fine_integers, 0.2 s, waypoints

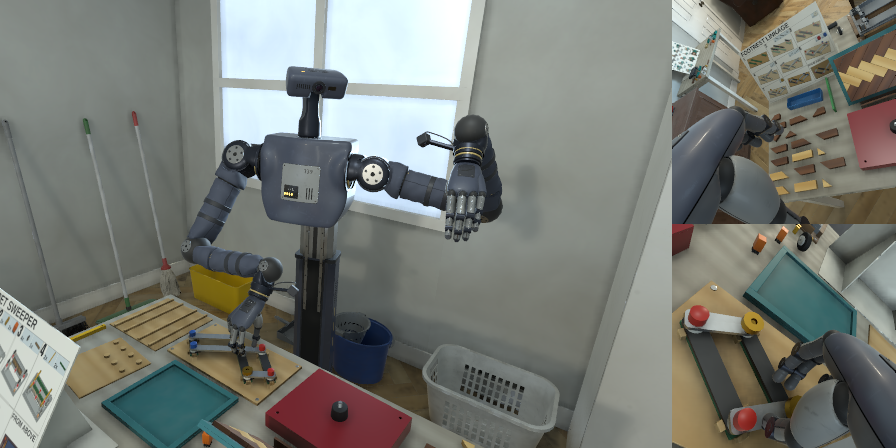R 408 -33 45, 0 0 -100, 95 -30 0, 32, tips 16 23 124, 23 70 125, 6 70 125, -10 40 66, -22 39 60. L 408 454 470, 0 0 -100, -100 0 0, 96, tips 15 12 123, 21 -106 124, 4 -106 125, -13 -107 122, -28 -104 102. Base. Camera 1260 415 718, -92 -24 -30, -27 96 6
40842,-3316,4481,25333,18531,-21,3194,1575,2308,12419,2340,7005,12533,634,6998,12497,-1023,4002,6569,-2156,3867,5988,40845,45436,47006,22211,-22210,-3,9600,1502,1198,12309,2111,-10565,12424,400,-10619,12530,-1256,-10691,12154,-2816,-10436,10223,0,0,0

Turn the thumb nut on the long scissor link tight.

37784,-7272,4481,25330,18629,-1,3110,1575,2408,12419,2346,6969,12529,601,6958,12490,-1035,4072,6474,-2130,3863,5996,40800,45389,46944,22210,-22213,2,9600,1502,1197,12309,2111,-10565,12424,400,-10618,12530,-1256,-10691,12154,-2816,-10436,10223,35,0,9
